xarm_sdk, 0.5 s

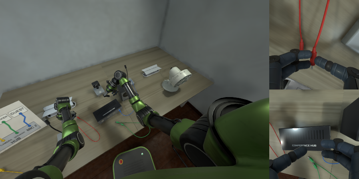R 617 51 960, 9 22 -97, 40 -90 -17, 26, tips 0 -22 129, 12 21 130, -12 21 131. L 565 447 812, 4 -3 -100, -68 74 -5, 5, tips 0 9 129, 12 -13 130, -12 -13 130. Base. Camera 107 -20 1630, 60 -18 -78, -28 -96 0
right.set_servo_cartesian([617.1, 51.2, 960.2, -170.2, -9.9, 21.9])
right.set_gripper_position(178)
right.move_thumb(0.0, -22.3, 129.5)
right.move_index(11.5, 21.3, 130.4)
right.move_middle(-11.5, 21.3, 130.8)
left.set_servo_cartesian([564.8, 447.4, 812.0, -177.4, 0.5, -137.5])
left.set_gripper_position(35)
left.move_thumb(0.0, 9.1, 128.9)
left.move_index(11.5, -13.0, 130.3)
left.move_middle(-11.5, -13.4, 130.3)
base.move(0.0, 0.0, 0.0)

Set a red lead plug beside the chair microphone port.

right.set_servo_cartesian([617.7, 51.5, 959.8, -170.1, -9.9, 21.9])
right.set_gripper_position(180)
right.move_thumb(0.0, -22.2, 129.6)
right.move_index(11.5, 21.4, 130.3)
right.move_middle(-11.5, 21.4, 130.8)
left.set_servo_cartesian([564.9, 447.7, 820.1, -177.4, 0.4, -137.4])
left.set_gripper_position(0)
left.move_thumb(0.0, 6.2, 126.9)
left.move_index(11.5, -8.9, 128.0)
left.move_middle(-11.5, -9.1, 127.9)
base.move(-0.1, 0.0, 0.0)
